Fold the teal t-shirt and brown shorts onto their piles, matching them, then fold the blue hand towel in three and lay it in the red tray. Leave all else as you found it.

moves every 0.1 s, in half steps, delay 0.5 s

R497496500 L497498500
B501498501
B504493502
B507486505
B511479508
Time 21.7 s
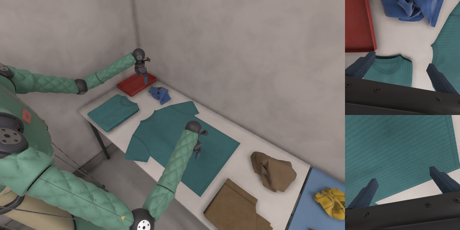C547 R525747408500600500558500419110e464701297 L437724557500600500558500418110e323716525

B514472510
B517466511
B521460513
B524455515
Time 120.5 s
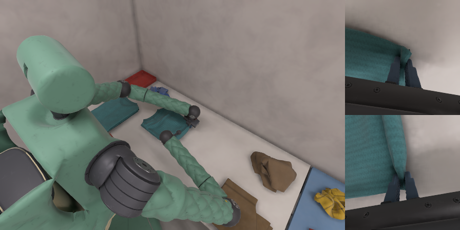C547 R494778443511591541574520436012e558727316 L530779483495597523574519435012e412696494

hold
hold
hold
hold
hold
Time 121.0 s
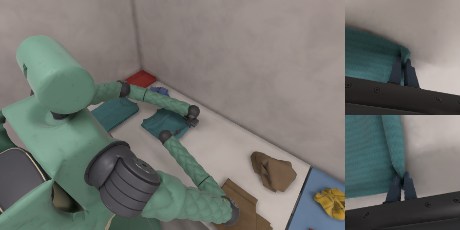C547 R493778444511591540574519436008e557728317 L529779484495597523574519435007e411696495

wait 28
R494488503497500497500 L494486503497500497500e497492506
R492468506496500496500 L493464507496500493500
R487446510493500493500 L490444510494500492500
R483428512490500490500e504484559 L487428510493500490500
R483424512491498489500e505480566 L485422516491498489500
R485422513491496489500e504478568 L483422517490496487500
R486428514490494487500e500478569 L481426520490494487500
R485426516490492487500e500474572 L479426524490492487500
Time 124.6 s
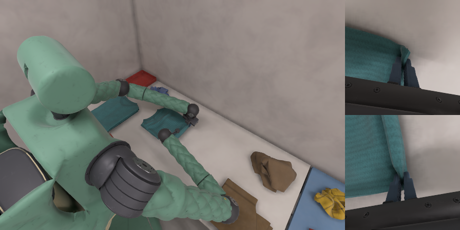C547 R493776444513591539574517435008e557728320 L528776485497598521574516435007e409694497

R488430516490492487500e500472569 L478430526491492489500
R492430514490492487500e501470568 L478430526491492489500
R497430511490490487500e505466561 L476428527490490487500
R500432508490488487500e508462555 L478432526490488487500
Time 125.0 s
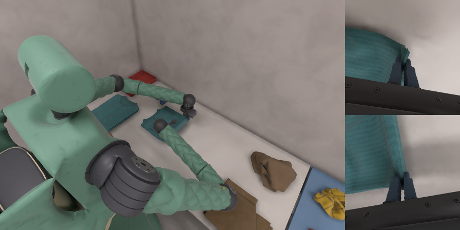C547 R490760447519592533576507436008e558724332 L526760488505599514576506435007e399689502

R506428508491486486500e521444556 L478430529491484486500
R509430508493484485500e541412564 L478432529494482486500
R512430511493482485500e553384568 L477430533494480486500
R513430513491480486500e552370567 L478430531493480485500
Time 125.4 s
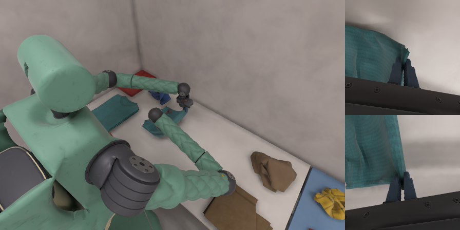C547 R487745451526592528580495440008e558718347 L521744494513599508580494440007e388683506

R514430514491480486500e549358564 L478430531491480483500
R516430512493480485500e541354559 L482430527491480483500
R517430514493480485500e533356549 L488432524493480485500
R521428512494480483500e528352541 L493430521495480485500
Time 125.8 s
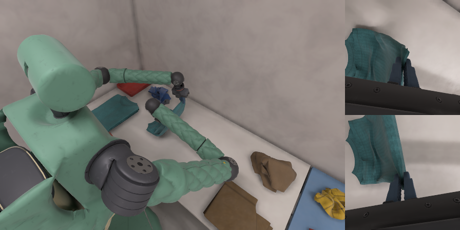C547 R488730454533591525585483450008e563706360 L516730501522597504585482450007e377679508

R526432511494478483500e526348528 L496432518497478483500
R533434509495478485500e520348517 L497434517497478483500
R537438505497480486500e520386497 L497438514497480483500
R543436505497480483500 L499436516497478483500
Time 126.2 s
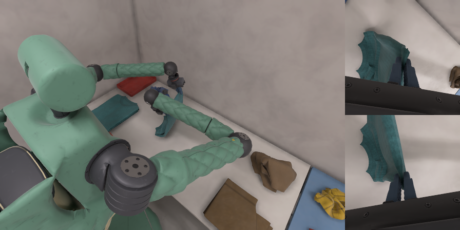C547 R491716458540588525588470464007e573676374 L511715509534594502588469465007e367675510

R547438503497478483500 L503440514497478483500e493490502
R551440505497478483500 L506440511498478484500e499492501
R551444505498480484500 L509444508500478483500e506498500
R552446503500480483500 L511446505500478483500e508506500
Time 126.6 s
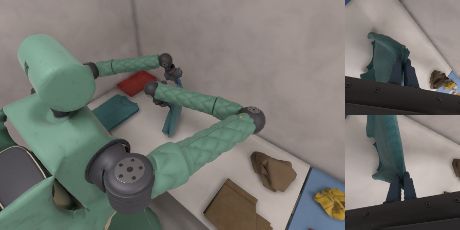C547 R497702461547584529588458480007e578642381 L510701514544590505588458480007e361672510

R555446500501478484500 L516446501501478484500e516506501
R561448500503478483500 L520448497503478483500
R565450499503478483500 L525450494503478483500
R562456496501480484500 L525454491503480486500
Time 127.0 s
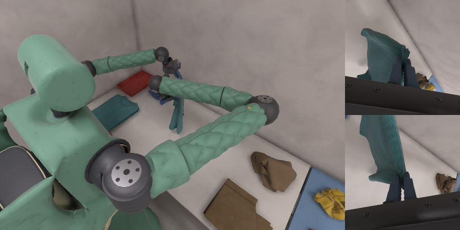C547 R507688463551578535584447495007e583626375 L510688517554584511584447495007e358670511

R552466495503484489500e523500447 L522464491503484489500
R535476495501490493500e518510462 L514476494501488490500
R517488497501494496500 L507486496
L501494499501498499500
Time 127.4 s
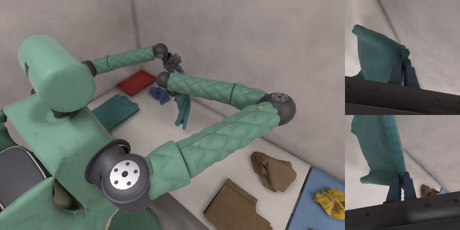C547 R520677464554571544577437508007e588615365 L513677518561576521577436509007e359670511

R499496499
hold
hold
hold
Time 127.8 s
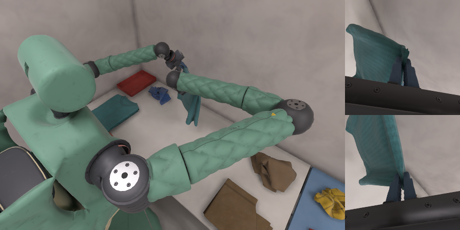C547 R531670464554566552570430516007e593611353 L518670517565570529569430517007e363671511

R501496493 L501496493
R503496491 L501496493
hold
hold
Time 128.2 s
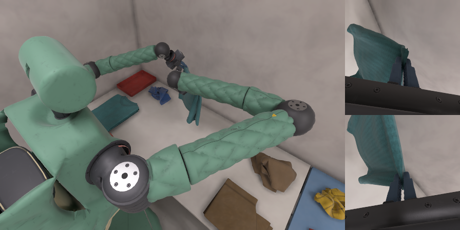C547 R532670464554566552569430517007e593611352 L518670518565570530568429517007e364672511

L500496497
hold
hold
hold
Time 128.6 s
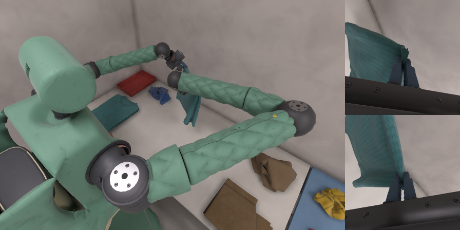C547 R532670464554566552569430517007e594611351 L519670517565570530569429517007e364672511

hold
hold
hold
hold
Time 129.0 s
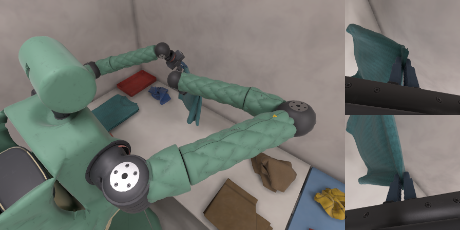C547 R532670464554566552569430517007e594611351 L519670517565570530569429517007e364672511

hold
hold
hold
hold
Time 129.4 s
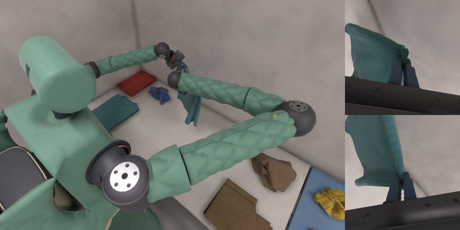C547 R532670464554566552569430517007e594611351 L519670517565570530569429517007e364672511

hold
hold
B499500504
B495501513
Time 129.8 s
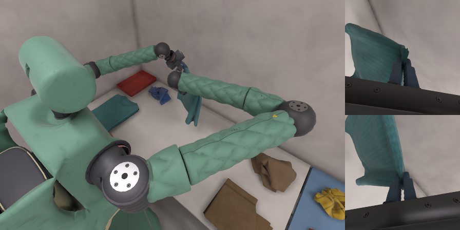C547 R532670464554566552569430517007e594611351 L519670517565570530569429517007e364672511

B490503526
B485504539
B480504550
B477505559
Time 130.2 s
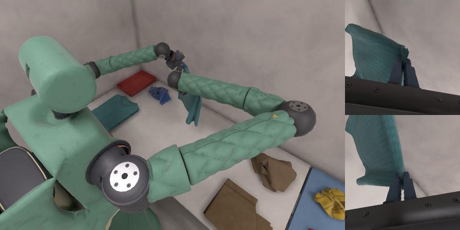C547 R532670464554566552569430517007e594611351 L519670517565570530569429517007e364672511

B474506566
B472506573
R501498496 B472506573
B471506575
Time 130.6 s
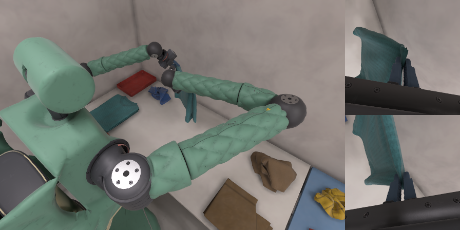C547 R519670470550566556568430522007e588611363 L502670522562570535567430522007e347672504

B472506572
B475506565
B478505558
B482504547
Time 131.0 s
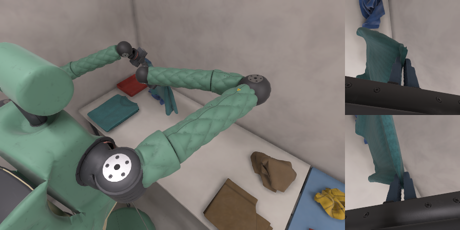C547 R480670481538566565562429535007e570611390 L452670529554570546561429535007e305672481

B485504538
B491503524
L503498500 B496501511
hold
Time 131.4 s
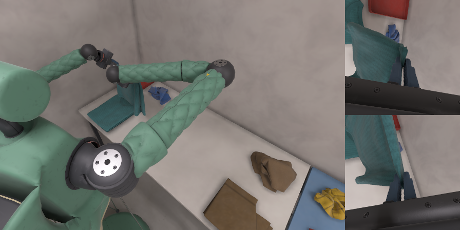C547 R436670484523566572553429547007e544611415 L399669525543570557552429547007e266672448

hold
hold
hold
hold
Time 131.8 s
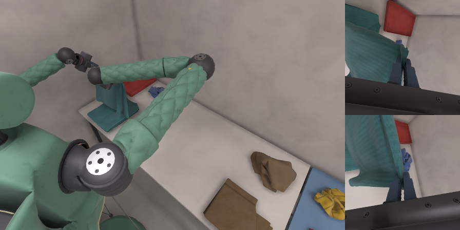C547 R413670482515566574547429553007e528611425 L372669519536570562547429553007e249672427

hold
hold
hold
hold
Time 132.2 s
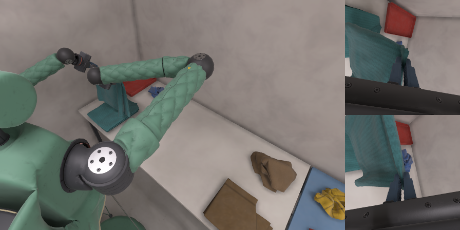C547 R413670483515566574547430553007e528611426 L372670519536570562547429553007e248672426

hold
hold
hold
hold
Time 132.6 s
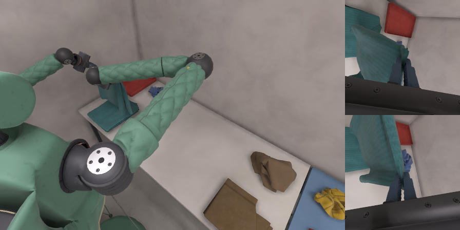C547 R412670482515565574547429553007e527611426 L371670519536570562546429553007e248672425

L501496496
hold
hold
hold
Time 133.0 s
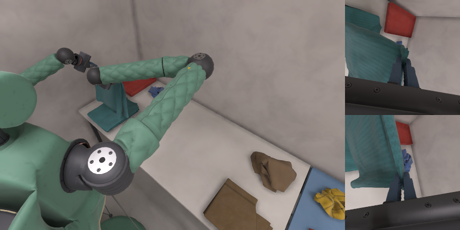C547 R413670483515566574547430553007e528611426 L372670519536570562547429553007e248672426

hold
hold
hold
hold
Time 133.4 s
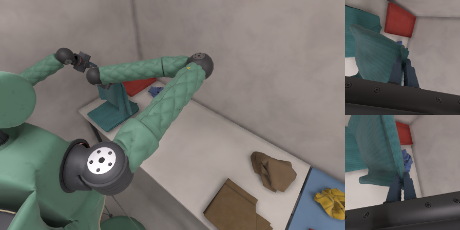C547 R413670483515566574547430553007e527611426 L371670519536570562546429553007e248672426

hold
hold
hold
hold
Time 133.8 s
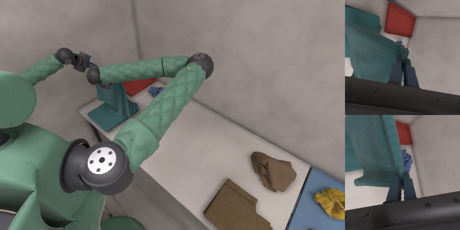C547 R413670483515566574547430553007e527611426 L371670519536570562547429553007e248672426

hold
hold
hold
hold
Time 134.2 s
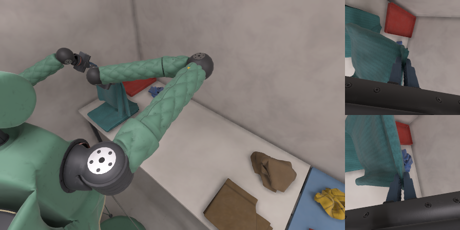C547 R413670483515566574547430553007e527611426 L371670519536570562546429553007e248672426

hold
hold
hold
R506496511 L504496513
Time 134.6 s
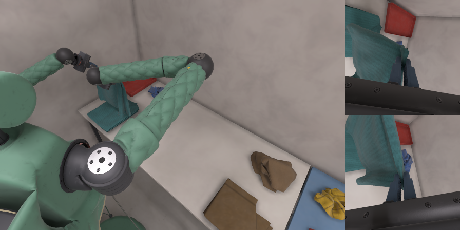C547 R413670483515566574547430553007e527611426 L371670519536570562547429553007e248672426

R509498528 L508498530
R514500546 L512500545
R515502556e501510501 L516500555
R517502561500498500500e499506501 L517500561500498500500
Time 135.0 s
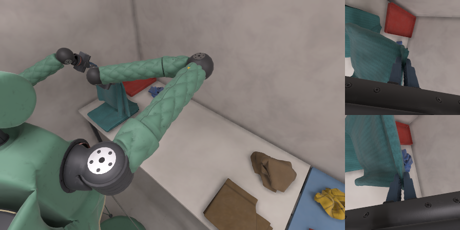C547 R413670483515566574547430553007e527611426 L371670519536570562547429553007e248672426

R517502561e497508503 L515502559
R518502559e496512504 L515504556
R517502558e499514504 L517502558
R518504559e493518507 L518504559
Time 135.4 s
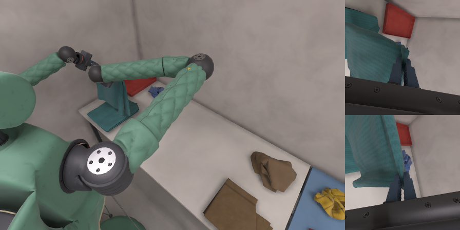C547 R414670489515566574547430553007e528612426 L372670525536570562547429553007e251672428

R518506559e493514507 L517506558
R519508560e487516510 L517510561
R518510559e486518512 L518510559
R518514556e486518512 L518510556
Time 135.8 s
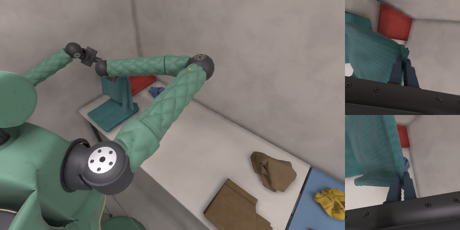C547 R418672503514566574547430554007e528613425 L376672539536570561546430554007e259672434

R519518555 L519516555
R521522553 L521522553
R523528548 L522528549e558504523
R523540539 L522538538e556508520
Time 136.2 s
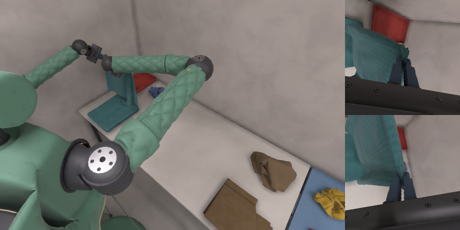C547 R421674517514566574547430554007e527614426 L379674553536570561546430554007e268672440

R520548531 L519546529e548514513
R509556514 L510554513501498499500e535526504
R497556497501498499500 L497556497504498499500e517532494
R487556482503500497500 L486556483
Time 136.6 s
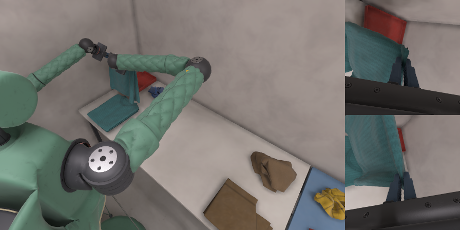C547 R425679530514566574547430554007e526617428 L383679566536570561546430554007e278672444

R478552473504500499500 L478550473503500497500
R474550466504500496500 L473548468504500496500
R473544465504500496500e475530515 L474544466504500496500
R475532471503500497500 L477530472503500497500
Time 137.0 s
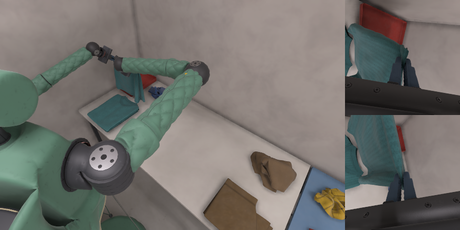C547 R429690537514566574547430554007e525623429 L387689573536570562546429554007e284675446

R484518479503500497500 L484518479
R493508487 L494506486
hold
L503496497
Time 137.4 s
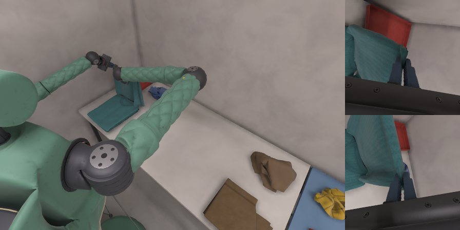C547 R425702533515564575545428552007e522631430 L383702568537568564545427552007e278683440

hold
hold
hold
R500496497 L499496499
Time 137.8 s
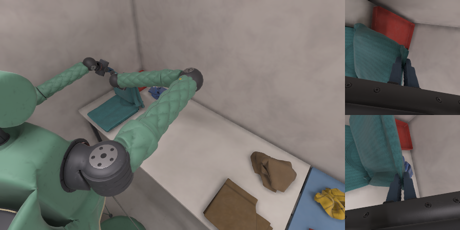C547 R421707528517562577544426550007e520634432 L379707564538566565544426551007e273687436

R497494497 L497496497
hold
L500496497
hold
hold
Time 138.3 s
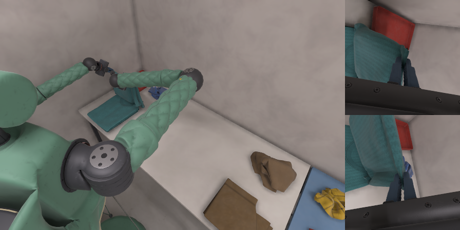C547 R421707528516562577544426551007e520634432 L379707564538567564544426551007e273687435

hold
hold
hold
hold
